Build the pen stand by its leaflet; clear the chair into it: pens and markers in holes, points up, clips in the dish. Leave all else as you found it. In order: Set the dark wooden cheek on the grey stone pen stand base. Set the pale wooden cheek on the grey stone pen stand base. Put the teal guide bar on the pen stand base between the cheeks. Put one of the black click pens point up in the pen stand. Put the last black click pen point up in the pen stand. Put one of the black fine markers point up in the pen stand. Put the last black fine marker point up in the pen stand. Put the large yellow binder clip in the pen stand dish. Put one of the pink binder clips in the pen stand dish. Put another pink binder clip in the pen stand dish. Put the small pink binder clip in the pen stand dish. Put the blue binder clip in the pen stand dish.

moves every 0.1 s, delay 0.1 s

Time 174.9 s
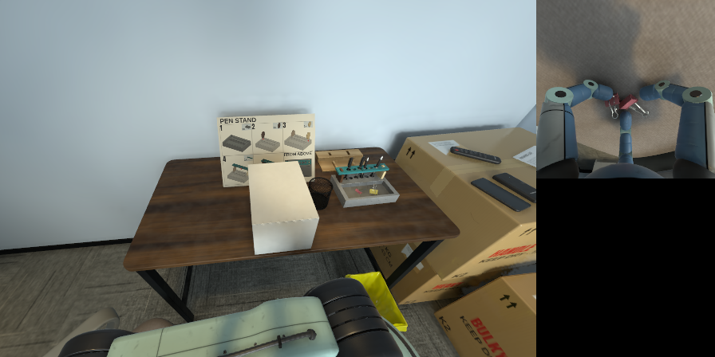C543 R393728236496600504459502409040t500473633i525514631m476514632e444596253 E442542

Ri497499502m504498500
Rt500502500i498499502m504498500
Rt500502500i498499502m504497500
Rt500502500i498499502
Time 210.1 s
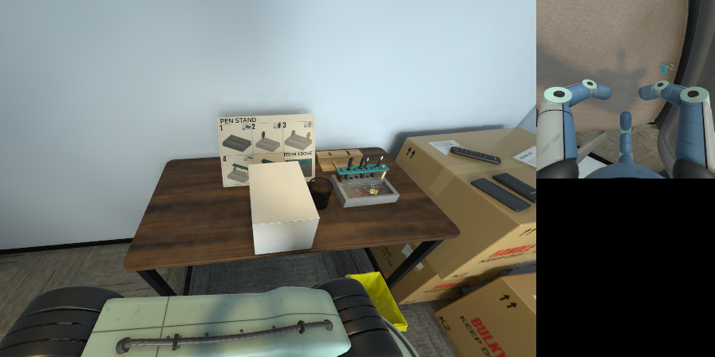C543 R393696221501599484414492450042t500471633i524514633m475515632e448572254 E442542

R480530458500480514500
R484527464500484513500
R488525471500487511500
R492524479500490508500
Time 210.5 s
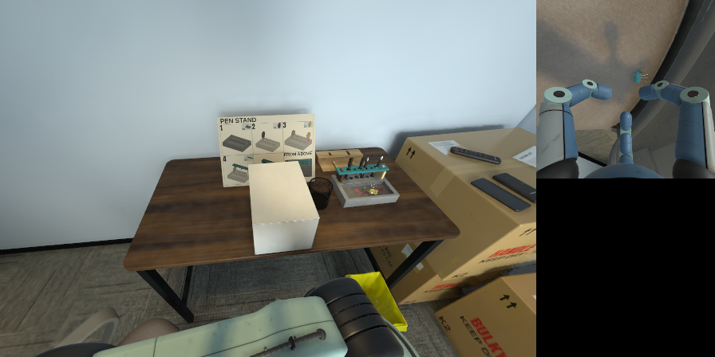C543 R386707207489598483430480432042t500471633i524514633m475515632e448582247 E442542

R495521487500494505500
R498515493499497503500
R500509497
hold
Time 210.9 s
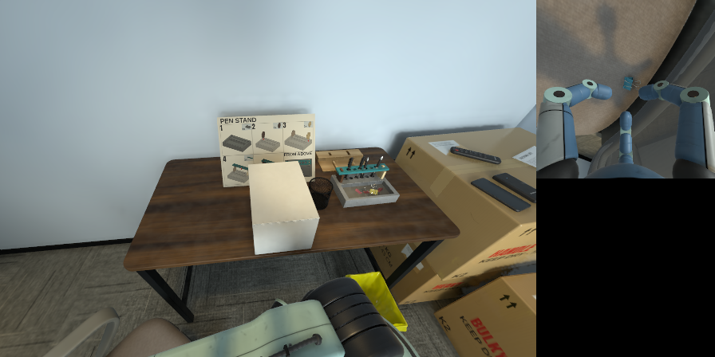C543 R384714202484597481437476426042t500471633i524514633m475515632e447591243 E442542

hold
R500500500
hold
R499502499501499500500
R494509495501496501500
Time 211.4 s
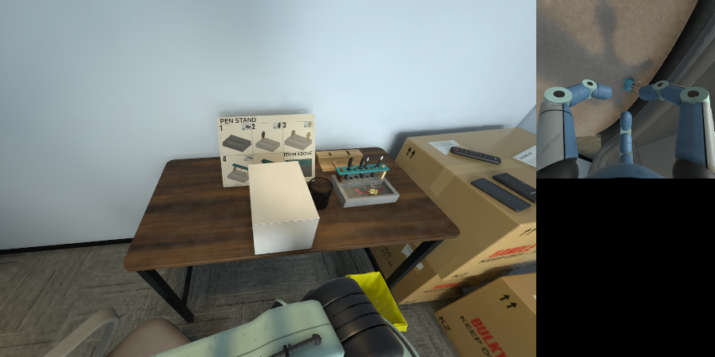C543 R384715202484597481437475426042t500471633i524514633m475515632e447592243 E442542

R489517491502493502500
R491521493501494502500
R497519497
R499515500
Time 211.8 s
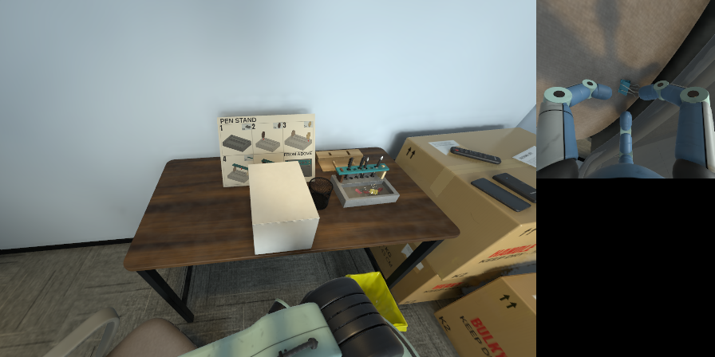C543 R381721200484597482443476421042t500471633i524514633m475515632e447601240 E442542

R500513500500500500500
R500509500
R500506500
R500504500
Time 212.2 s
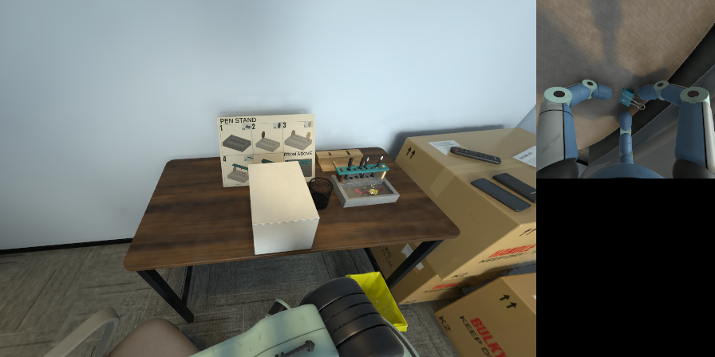C543 R380726199484597482443476421041t500471632i524514633m475515632e447606240 E442542

hold
R500503500
hold
Rt500506501i495497500m504497500
hold
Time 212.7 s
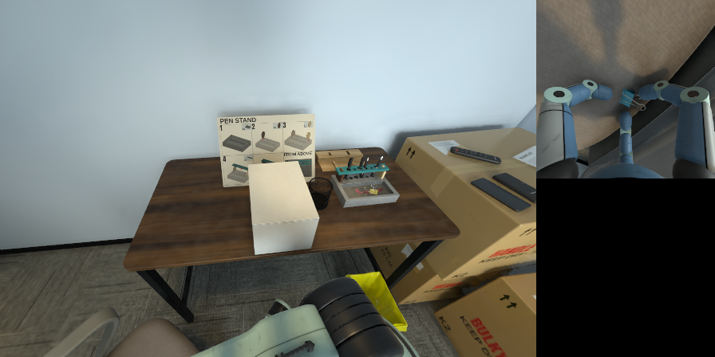C543 R380726200484597482443476421041t500472632i524514633m475515632e447607240 E442542

Rm504497500
Rt500504500i495497499m504498500
Ri495497500m504498500
Rt500503500m504498500
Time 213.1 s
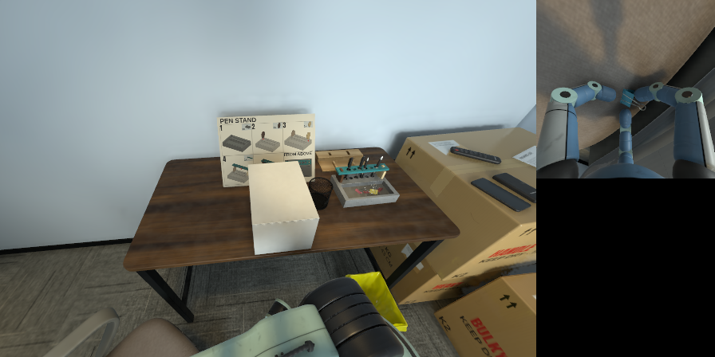C543 R380726200484597483443477421030t500477633i519511633m480512632e447607240 E442542

Rt500503500i496498500m504498500
Rt500504500i495497500m504498500
Rt500504500i495497500m504498500
Rt500504500i495497500m504498500
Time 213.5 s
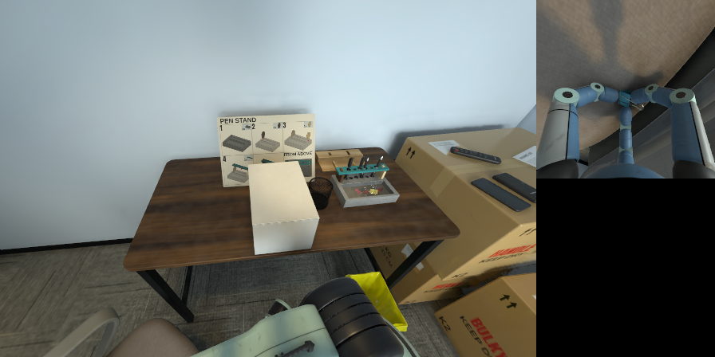C543 R380727200484597482443476421020t500480632i514508633m484509633e447607240 E442542

Rt500500499i498499498m501499499
Rt500502498i496497496m503498497
Rt500503498i495496495m504498497
hold
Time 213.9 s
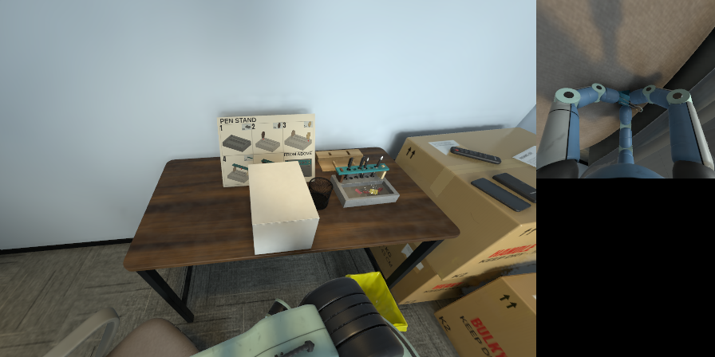C543 R380727200484597482443476421017t500481632i512508633m486508632e447607240 E442542

Rm503499499
hold
Rt500504498i495495496m504498499
R501500500i494495495m504498498
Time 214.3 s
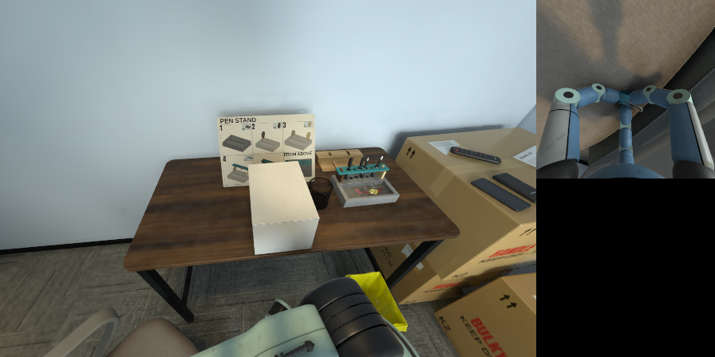C543 R380727200484597482443476421016t500481632i512508633m486508631e447607240 E442542

R501493501
R502484504t500505497i494494495
R504474511500501499500
R508470520501502496500
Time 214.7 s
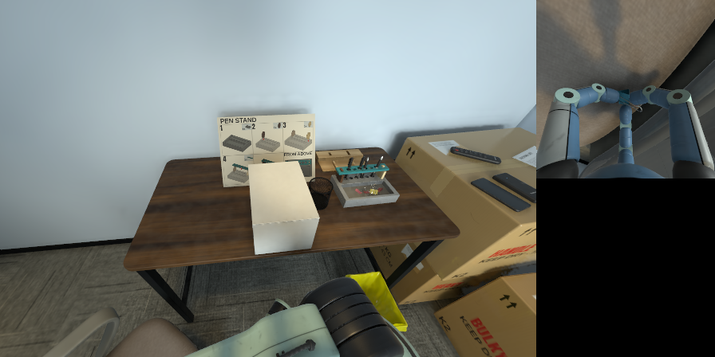C543 R381724200484597482443476421016t500481633i512508633m487508632e447603241 E442542

R512469533502504493500
R516470544502506491500
R520473550501507489500
R523476553501507487500
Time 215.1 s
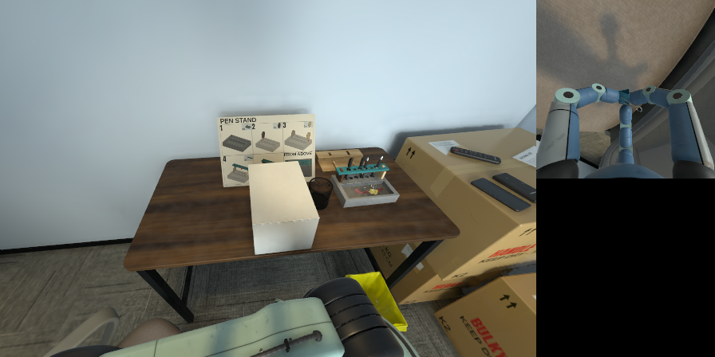C543 R386711214490598484437482424016t500481632i512507633m487508631e446586249 E442542

R526477553501508486500
R528477551500509486500
R530475551499509486500i495493495
R532474550498509486500
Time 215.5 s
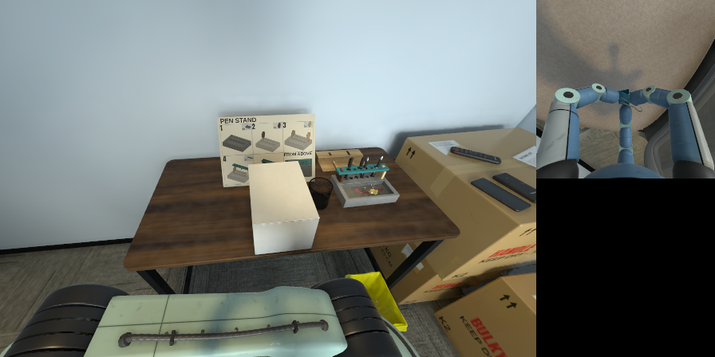C543 R397700236506599485427495432016t500481632i512507633m487508631e447573262 E442542

R532473547498508486500
R533471545497508486500
R535468544496509487500
R535467542495510488500
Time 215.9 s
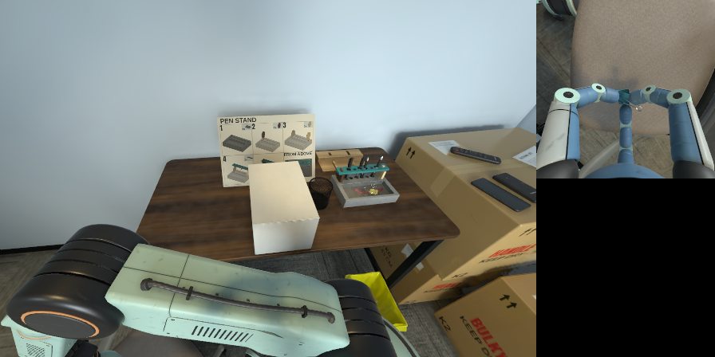C543 R411688257523595480419507442016t500481633i512507633m487507631e451562276 E442542

R535464541494510489500
R534462540494509490500
R532460538494509491500i493496495m505497497
R532458537493509493500
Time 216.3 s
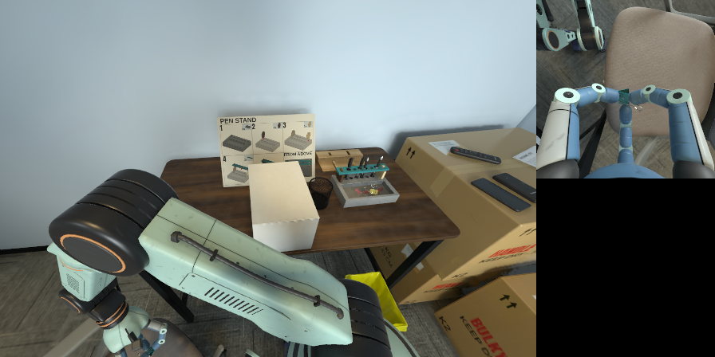C543 R426673274532589468413515453015t500481633i512507633m487507631e460550289 E442542

R531458536493508495500
R531457537493508496500
R529456537494508498500
R528456537496508500500
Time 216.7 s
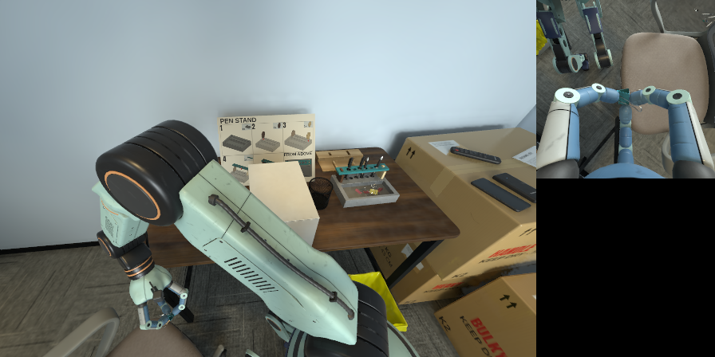C543 R439655290533583455408517464015t500481633i511508632m488507631e473538298 E442542

R529456538497508502500
R529457537498507503500
R530458537500506504500
R531458538501506505500i495494496
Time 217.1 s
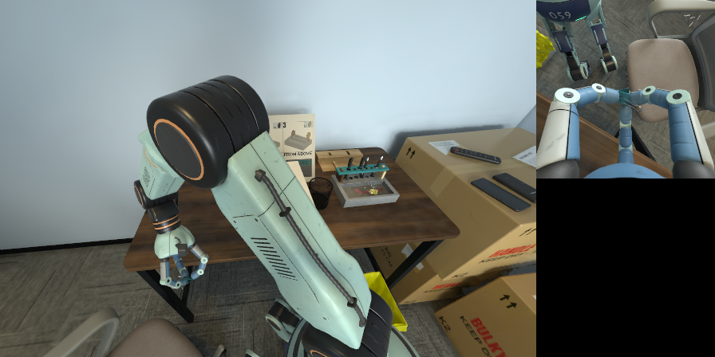C543 R453634307523582448404511475015t500481633i511508632m488507631e493524301 E442542

R533460537503506506500
R534462537505505506500
R538462537506505505500
R540465537507505505500
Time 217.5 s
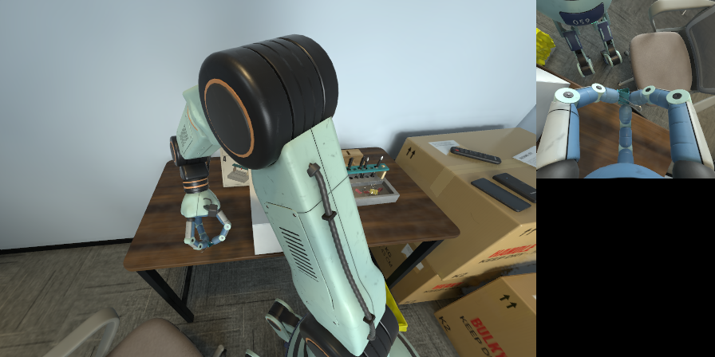C543 R467617324510586450401503485015t500481633i511507632m488507631e508516296 E442542

R542469535509505505500
R545472535510505504500
R548477533510505502500
R550482533510506501500
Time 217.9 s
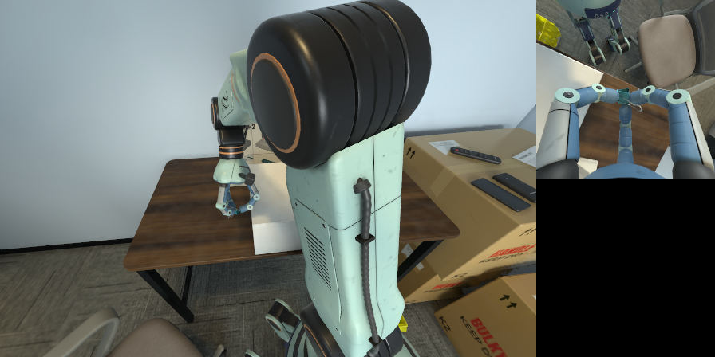C543 R483605338500592460400497492015t500481633i511507632m488507631e515513290 E442542

R553486533510506500500
R556491532510506500500
R557496530510506499500
R556500529510505499500
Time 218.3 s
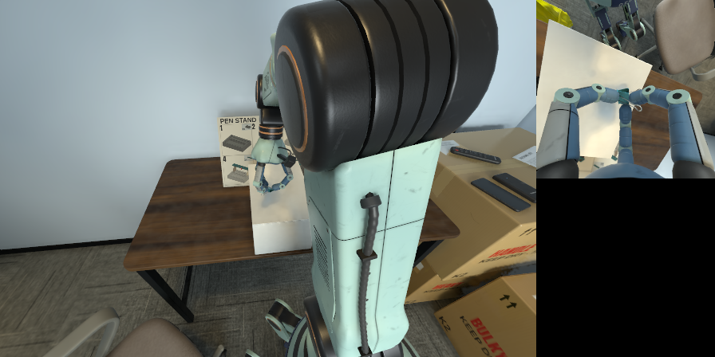C543 R505599352495596473400495501015t500481633i511507632m488507631e519511287 E442542

R556505528510505499500
R556509528509506499500
R557513528509506500500i496493495m504498497
R556516529510506501500
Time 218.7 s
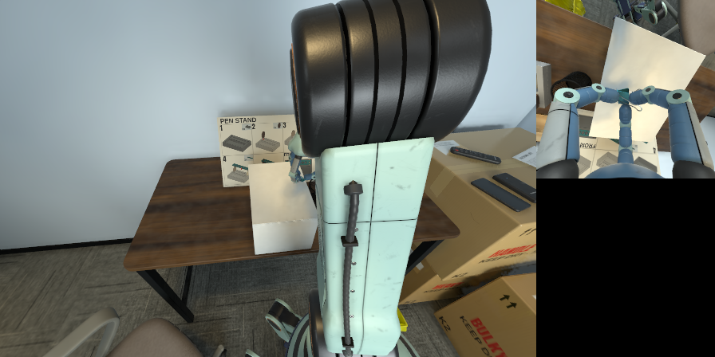C543 R532602366492599489401493510015t500481633i511507632m488507631e522512294 E442542

R554518528511506501500
R553521528512506501500i494496496
R553524528512507501500
R553527528512507500500
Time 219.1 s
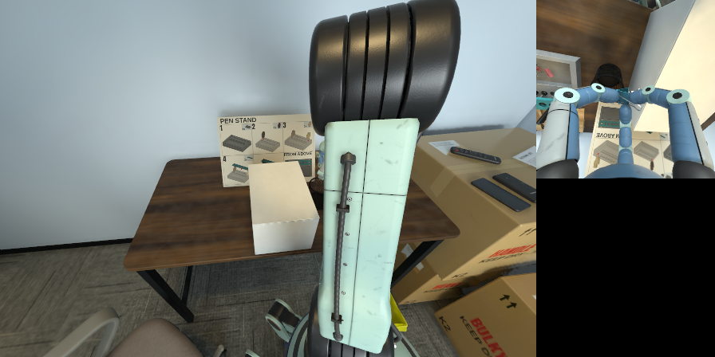C543 R552608377489599502402488516015t500481633i511507632m488507631e527514301 E442542

R551529526512507500500
R550531525512508499500
R547532522511508498500
R543533519510508498500
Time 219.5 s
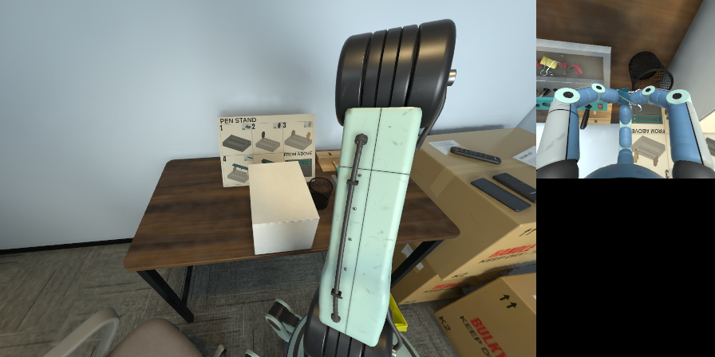C543 R573621389488597520404484524014t500481633i511507632m488507631e538518313 E442542

R536532515508507498500
R528531512506506498500
R519528509504505498500
R512524507503503498500
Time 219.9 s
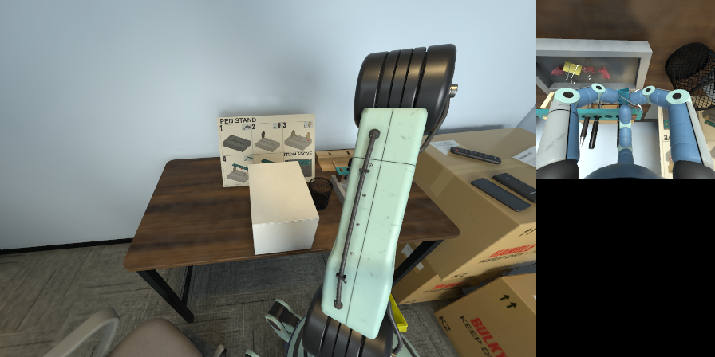C543 R589634396492595531407482532014t500481633i511507632m488507631e548524322 E442542

R506518505
R502511503
R500505501
hold
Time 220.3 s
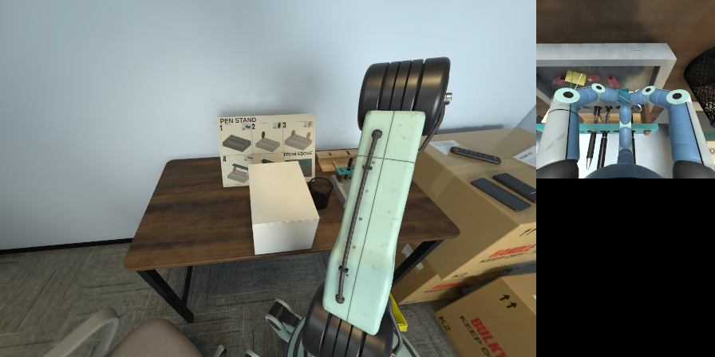C543 R592642398495594534408483534014t500481633i511507632m488507631e551528326 E442542

hold
R499507501
R498514501
R498515501
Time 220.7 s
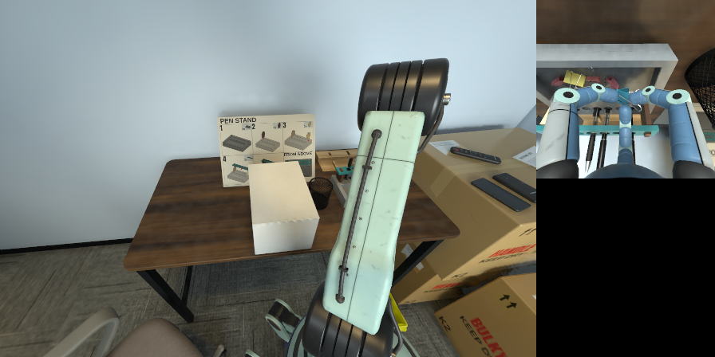C543 R592643399495594534408483534014t500481633i511507632m488507631e552528327 E442542

R499513500
R500509500
R500505500
Ri495494496m505498497
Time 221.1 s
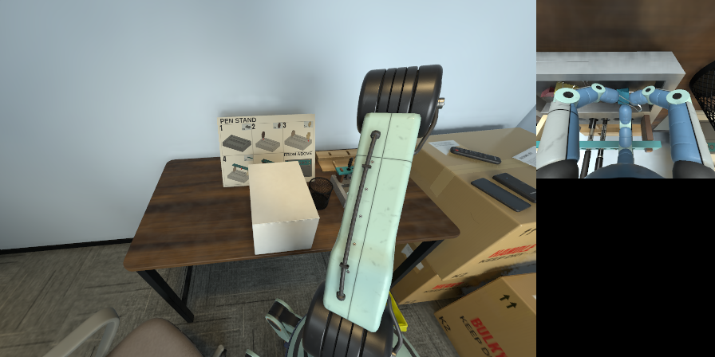C543 R592649399495594534408483534014t500481633i511507632m488507631e553531330 E442542

R499501500
hold
hold
Rt500504498i496496497m503499498
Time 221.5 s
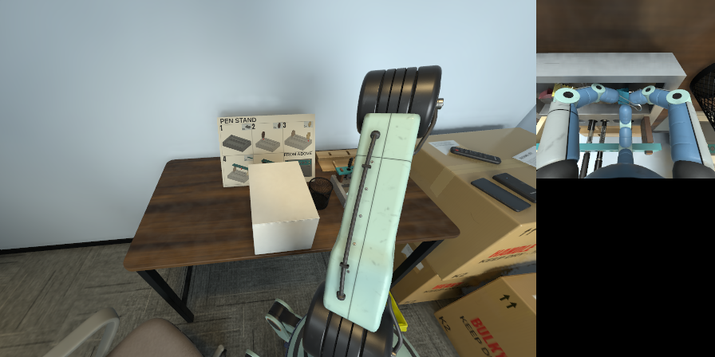C543 R591649399495594534408483534014t500481633i511507632m488507631e553531330 E442542

Rt500501499i499499499m501500499
Rt500499500i501501500m499501500
Rt500497500i503502500m497502500
Rt500494500i505503500m495503500
Rt500489500i512506500m490506501
Rt500493500m491505502
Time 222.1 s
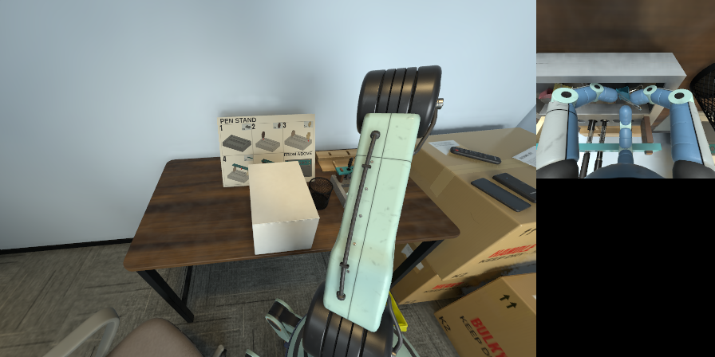C543 R591649399495594534408483534020t500478633i513509632m486508630e553531330 E442542

R500500500t500497500i510505501m493504502
Ri509505502
Ri509505503
Ri510506503m499501500
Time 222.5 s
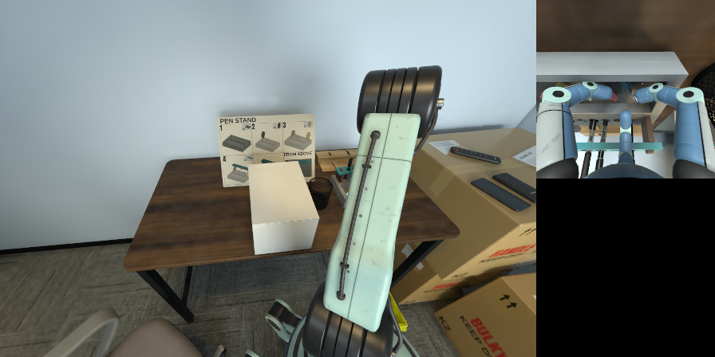C543 R592649399495594534408483534036t500472633i520511631m477513632e553531330 E442542

R498500499i510506503
R498499499i511506503
Ri511507504
hold
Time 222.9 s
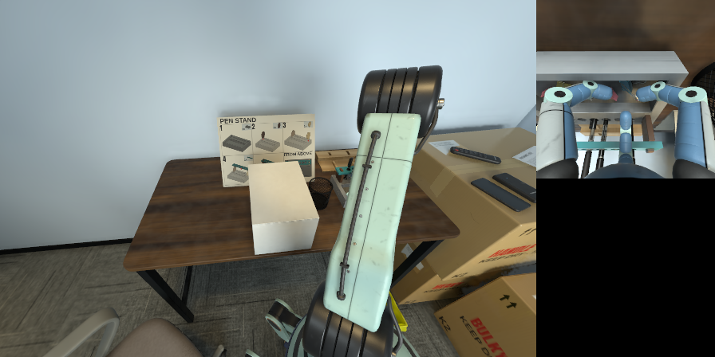C543 R592649399495594534407483534039t500472633i523512631m476514632e553531330 E442542

R498501499
Ri509507503
Ri509507503
hold
R497500499
R498495498i508507503
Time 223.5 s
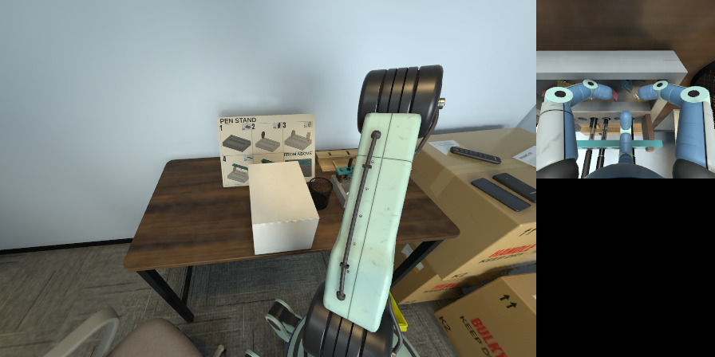C543 R592648399495594534407482534040t500472633i524513632m476514632e553531330 E442542

R498488497
R500481497500501499500i500500501
R501478496i494496498
R501481497i493495498
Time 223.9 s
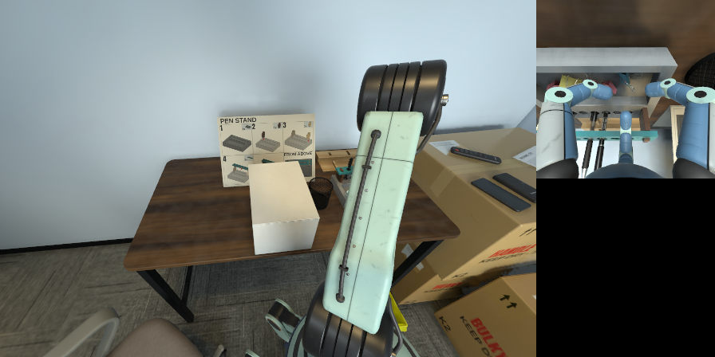C543 R592643398495594534408483534046t500472633i531519635m476514632e551528327 E442542

R501487498i495496498
R500494499
hold
hold
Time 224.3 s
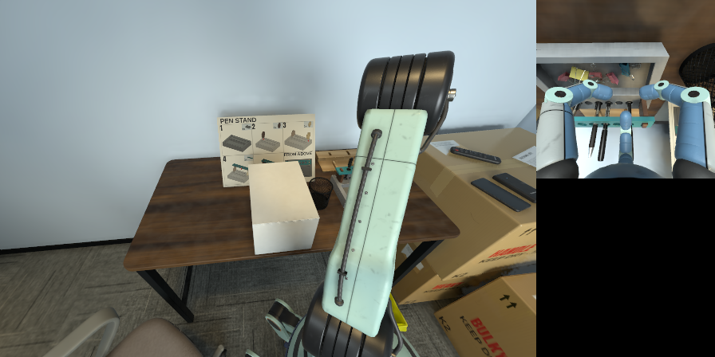C543 R592638397495594534408483535041t500472633i525514633m476514632e550526324 E442542

R500489497t500496501i505503502m495503503
R501477492t500492507i512507512m487507512
R502472487t500479514i515508512m485509512
R502472483i514508510m485508510
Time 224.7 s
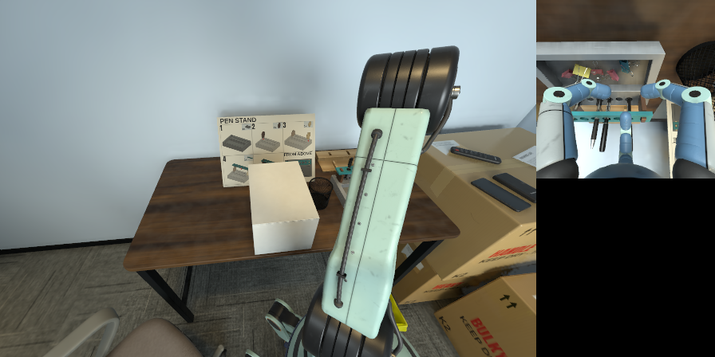C543 R592633395496594534408483534050t500468635i529517637m471517637e548523321 E442542

R503472479
R504472475t500496501
R504471470
R504472469
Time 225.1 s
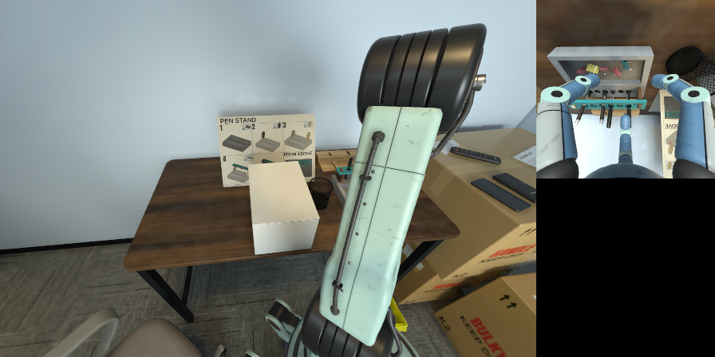C543 R593620386496594534408483535083t500450648i543525647m457525647e544518311 E442542

R503477474
R502485482
R501493491
hold
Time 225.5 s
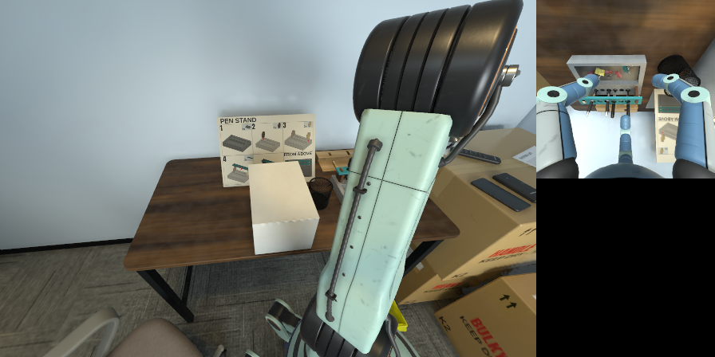C543 R595611375496594534408483534084t500450647i543525647m456525647e540513302 E442542

hold
hold
hold
hold
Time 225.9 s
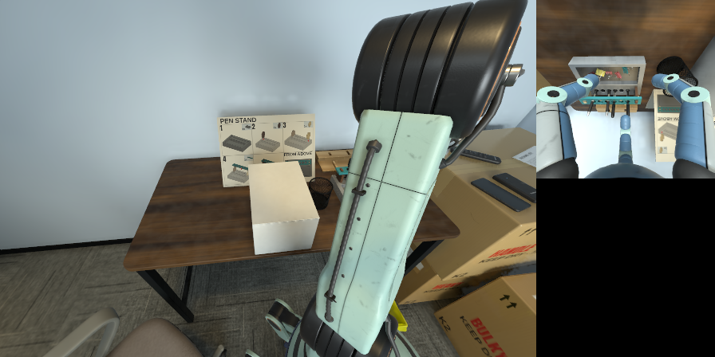C543 R595610374495594534408483535084t500450647i543525647m456525647e539513301 E442542

hold
hold
hold
hold
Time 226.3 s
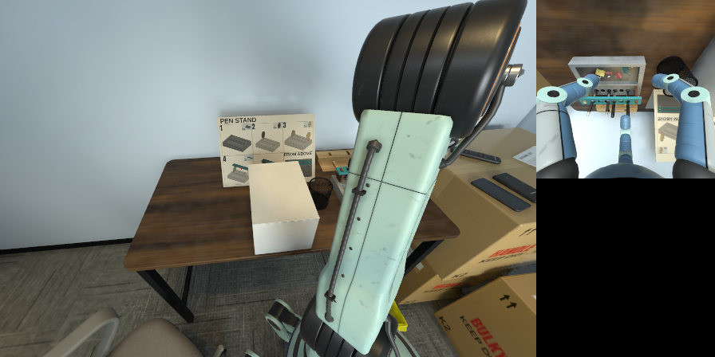C543 R595610375495594534408483535084t500450647i543525647m456525647e539513301 E442542

hold
hold
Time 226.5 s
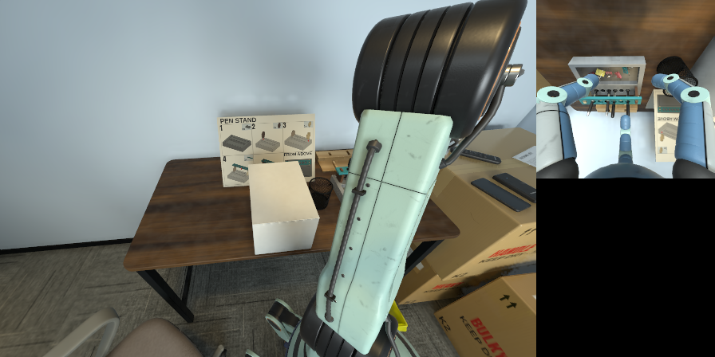C543 R595610375495594534408483535084t500450647i543525647m456525647e539513301 E442542

hold
hold
hold
hold
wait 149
done
